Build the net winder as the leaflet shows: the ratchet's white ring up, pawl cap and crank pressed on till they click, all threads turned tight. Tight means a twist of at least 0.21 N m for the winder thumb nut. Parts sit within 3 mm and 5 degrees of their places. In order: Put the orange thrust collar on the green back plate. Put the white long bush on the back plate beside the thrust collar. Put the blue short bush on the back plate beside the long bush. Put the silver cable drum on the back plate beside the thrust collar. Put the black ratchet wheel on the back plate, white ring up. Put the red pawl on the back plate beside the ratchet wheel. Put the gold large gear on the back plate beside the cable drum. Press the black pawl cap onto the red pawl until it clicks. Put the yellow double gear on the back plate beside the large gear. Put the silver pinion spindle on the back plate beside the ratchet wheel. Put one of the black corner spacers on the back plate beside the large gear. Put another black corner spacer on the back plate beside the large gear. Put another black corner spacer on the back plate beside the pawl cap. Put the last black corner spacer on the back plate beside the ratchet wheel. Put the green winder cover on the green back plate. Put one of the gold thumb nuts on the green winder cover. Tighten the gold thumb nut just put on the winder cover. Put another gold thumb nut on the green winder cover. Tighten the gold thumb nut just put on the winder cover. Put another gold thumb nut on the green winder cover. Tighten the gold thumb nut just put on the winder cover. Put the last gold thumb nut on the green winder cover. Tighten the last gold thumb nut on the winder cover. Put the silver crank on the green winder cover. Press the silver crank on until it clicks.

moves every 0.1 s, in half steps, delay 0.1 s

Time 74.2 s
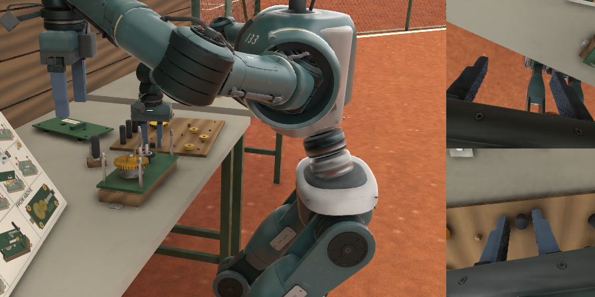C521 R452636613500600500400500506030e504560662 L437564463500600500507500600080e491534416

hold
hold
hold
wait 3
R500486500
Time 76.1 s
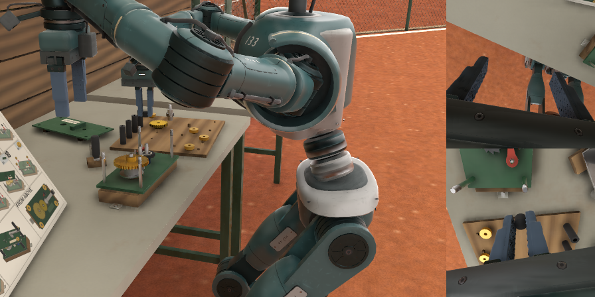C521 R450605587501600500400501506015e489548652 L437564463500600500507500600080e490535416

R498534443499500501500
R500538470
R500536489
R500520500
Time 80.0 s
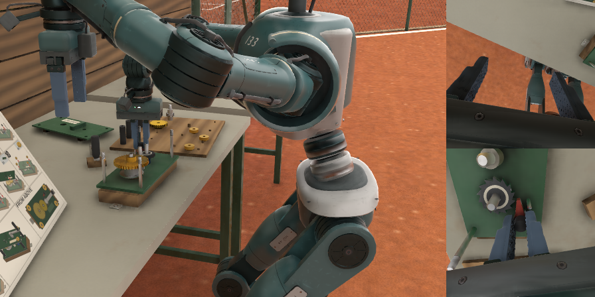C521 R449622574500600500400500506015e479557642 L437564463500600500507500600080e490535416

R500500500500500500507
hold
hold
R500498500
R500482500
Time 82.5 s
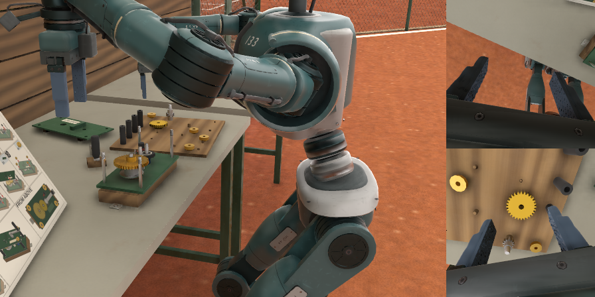C521 R451611654500600500403500478068e525555669 L437564463500600500507500600080e490535416

R500542511501496501500
R499522501
R500508500500498500500
hold
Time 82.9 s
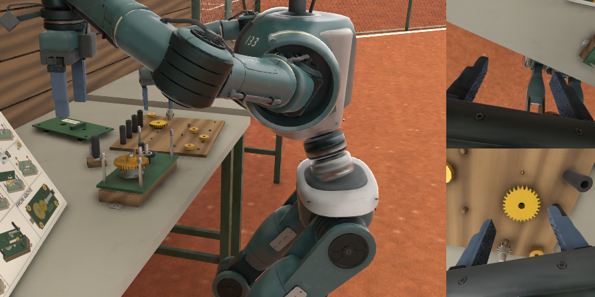C521 R452620658500600500403500475068e525556669 L437564463500600500507500600080e490535416

hold
R499510499
R497522500
R499536501
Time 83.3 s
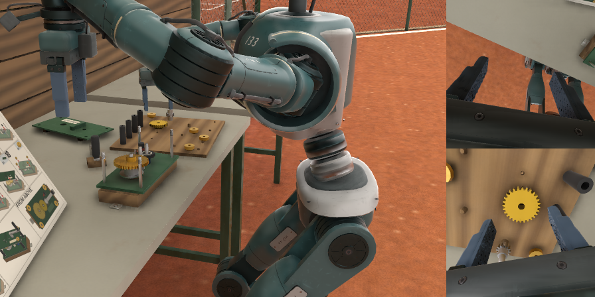C521 R451621658500600500403500474068e525556669 L437564463500600500507500600080e490535416

R500542500e492500500
R500544500
R499538501
R501532501
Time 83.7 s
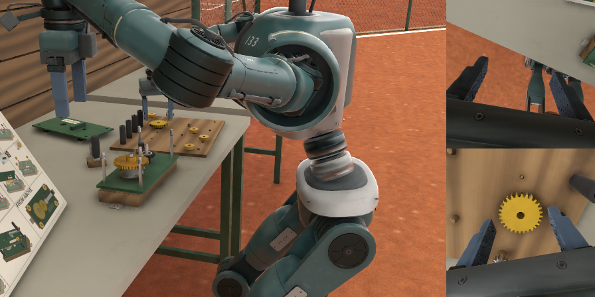C521 R451629658500600500403500474068e523557669 L437564463500600500507500600080e490535416

R501522499
hold
R500502500
hold
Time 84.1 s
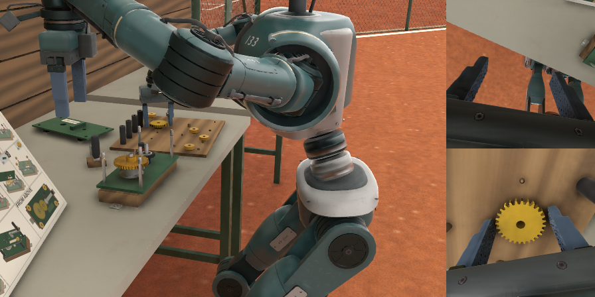C521 R451634658500600500403500474068e523558669 L437564463500600500507500600080e490535416

R500500500500500500477
R500500500
hold
hold
hold
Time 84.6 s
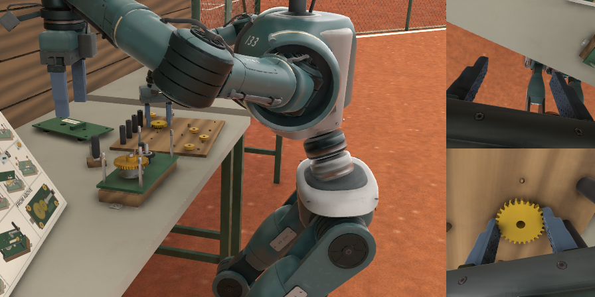C521 R451634658500600500403500474053e523558669 L437564463500600500507500600080e490535416

hold
hold
R500500500500500500490
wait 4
R500482500
R500460500
R498432496500504500500
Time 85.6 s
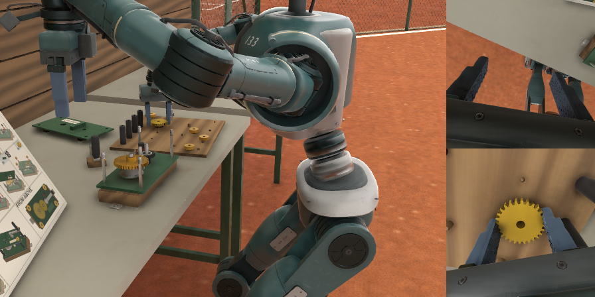C521 R451632658500600500403500474053e523558669 L437564463500600500507500600080e490535416

R500412489500510500500
R499400475500512500500
R501404457501510499500
R500422432501510499500
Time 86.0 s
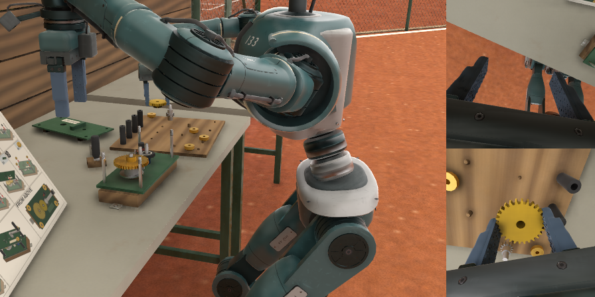C521 R451613654499600500402500480053e525555669 L437564463500600500507500600080e490535416

R501444411499512499500
R502470398499512499500e466484490
R500490391500510500500
R500500388500510500500
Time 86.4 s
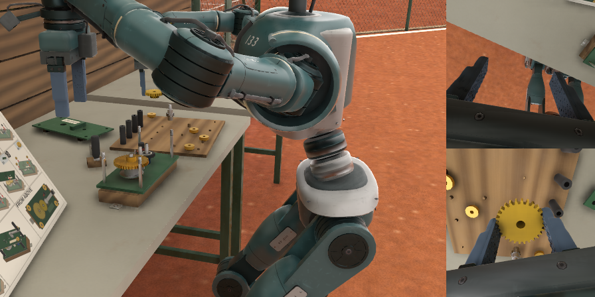C521 R451603635500600500401500488053e520552668 L437564463500600500507500600080e490535416

R501502387499512501500
R501500387499512501500
R501500387500512500500e429488465
R501500387499512499500e426484456
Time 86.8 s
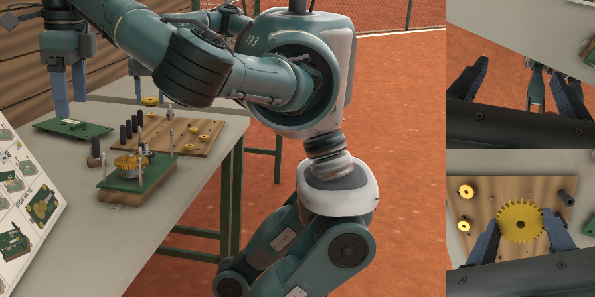C521 R451603611500600500400500496053e507551664 L437564463500600500507500600080e490535416

R501500390499510501500
R501498390499510501500
R501498387499512501500
R500500388500512500500
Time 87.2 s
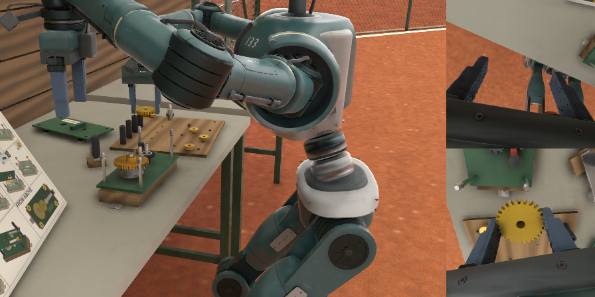C521 R451603587500600500400500504053e491548653 L437564463500600500507500600080e490535416

R501502390500512500500
R503506394499510499500
R500510405499510501500
R500516429499508501500
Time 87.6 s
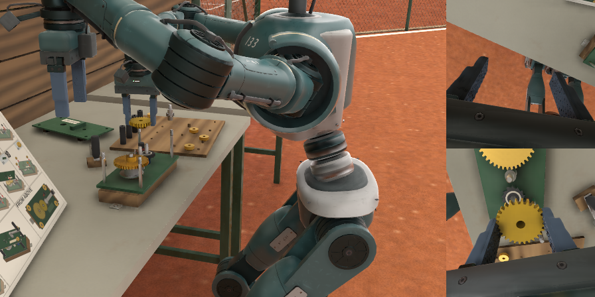C521 R451604564501600500401501512053e476547637 L437564463500600500507500600080e490535416

R500518456e480502465
R501512482e492498485
hold
R500502500
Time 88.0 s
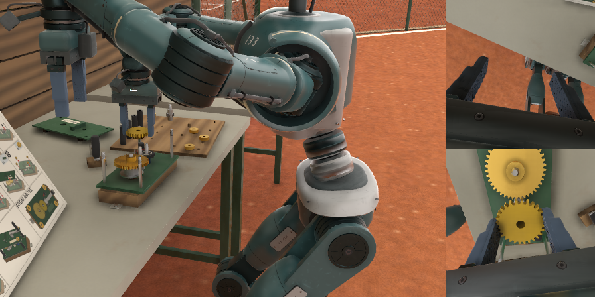C521 R451607555500600500401500515053e470548628 L437564463500600500507500600080e490535416

R499500501500502500500
hold
R500500500500500500500
R500502500 Le503492497
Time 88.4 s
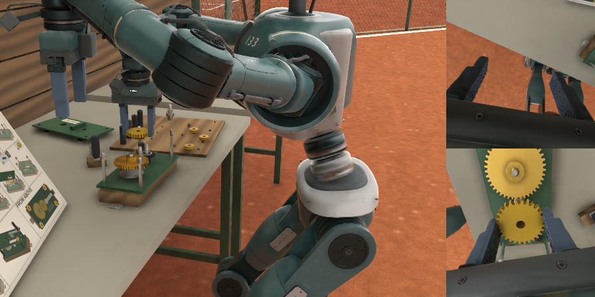C521 R451607556500600500401500516053e470548628 L437564463500600500507500600080e490535416

R503512500
R503522500
R503526500
R500520500
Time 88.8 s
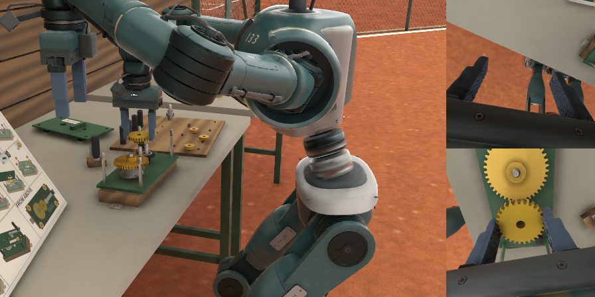C521 R451610555500600500401500516053e470548628 L437564463500600500507500600080e491534415

R503516500
R503516500
R500520500
R500524500
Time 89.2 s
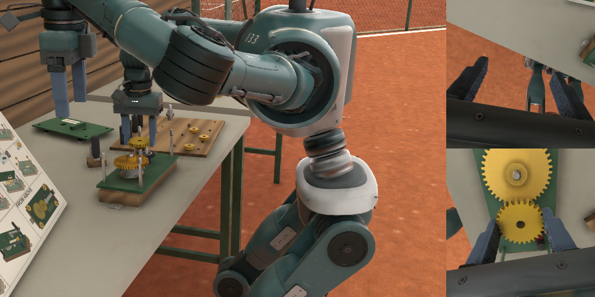C521 R451614555500600500401500516053e470550628 L437564463500600500507500600080e491534415

R500526500
R500522500
R500512500
R500504500
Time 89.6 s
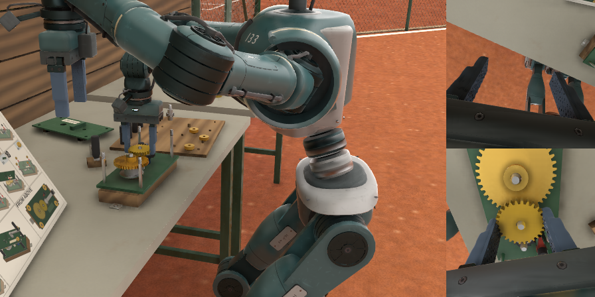C521 R451619555500600500401500516053e470553628 L437564463500600500507500600080e491534415

hold
hold
R500500500500500500510
R500500500500500500507
hold
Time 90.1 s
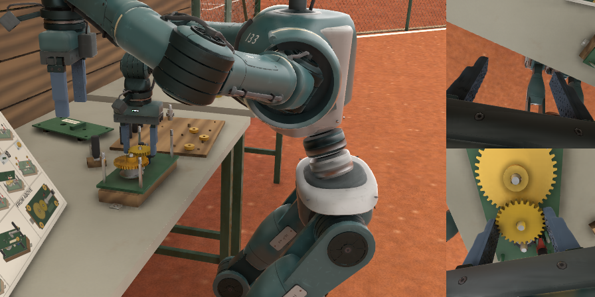C521 R451619555500600500401500516061e470553628 L437564463500600500507500600080e491534415

hold
R500490500
R500470500
R499454518500500500471
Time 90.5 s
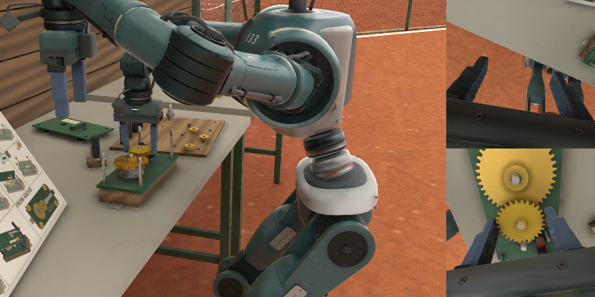C521 R451617555500600500401500516060e470553628 L437564463500600500507500600080e491534415

R502450551
R503460582500498500500
R504478599
R506492609
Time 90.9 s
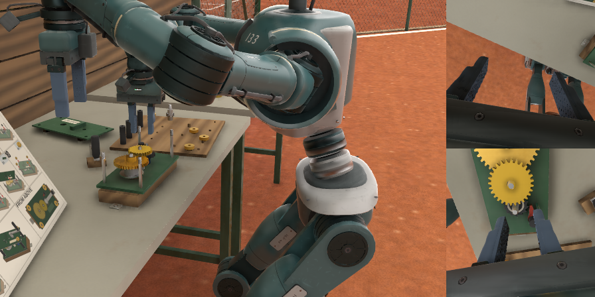C521 R452608568500600500401500515030e475549637 L437564463500600500507500600080e491534415

R505498613e576498583
R505500613e578496572
R505502613
R506502612
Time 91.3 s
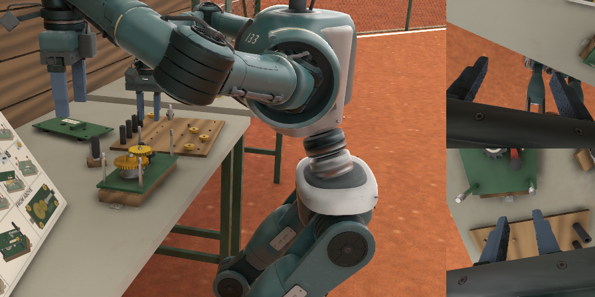C521 R453608592500600500401500515031e491548654 L437564463500600500507500600080e491534415

R505500613501498499500
R503500612
R505500613
R505500613
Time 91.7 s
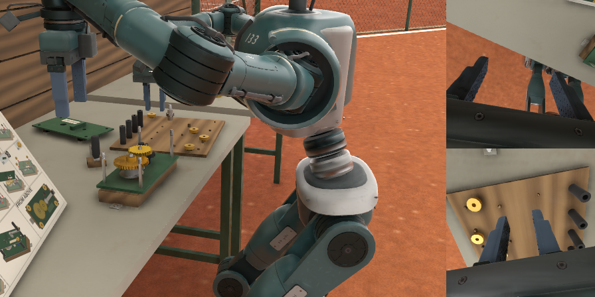C521 R455608616500600500401500514031e509550664 L437564463500600500507500600080e491534416

R504500610
R506500612
R506500612
R504500610500498500500
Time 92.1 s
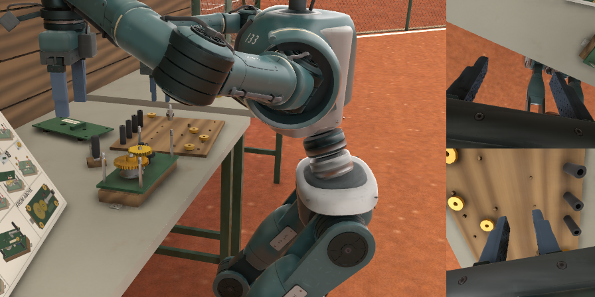C521 R456608640500600500401500514031e524552669 L437564463500600500507500600080e491534416

R503500612
R505504613
R505510613
R504522602
